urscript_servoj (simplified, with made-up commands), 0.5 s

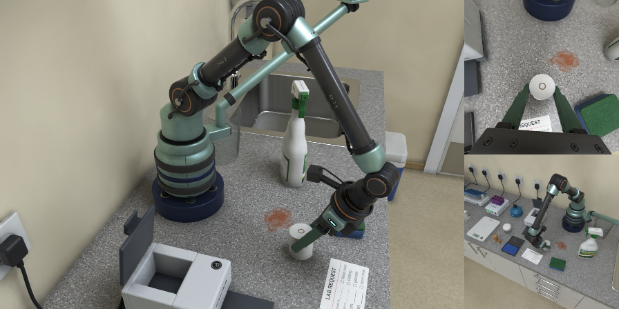R joints -26 41 101 68 0, 281 139 47, -45 -22 -86, -44 90 0, 47. Camera 719 -250 633, -74 38 -55, 47 88 -1
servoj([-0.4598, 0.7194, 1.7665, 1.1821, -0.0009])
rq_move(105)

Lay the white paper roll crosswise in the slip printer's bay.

servoj([-0.4559, 0.4188, 2.1261, 0.7854, -0.0061])
rq_move(124)
